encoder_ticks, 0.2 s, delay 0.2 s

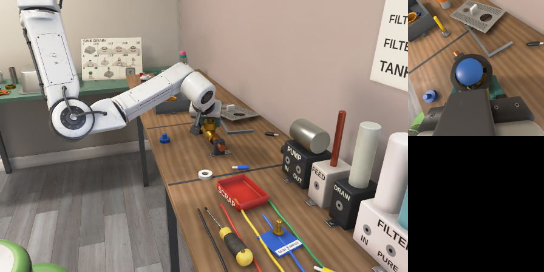R joints -87 -28 78 114 56 -70 -39, 782 -1 81, 38 59 -71, 84 -54 0, 45. Torso joints 561. Camera 408 -967 497, 31 86 -41, 94 -35 -1
1063,1728,2933,3347,2690,1252,1601,45,561

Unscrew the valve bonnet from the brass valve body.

777,1540,3090,3140,3041,1132,1221,35,561
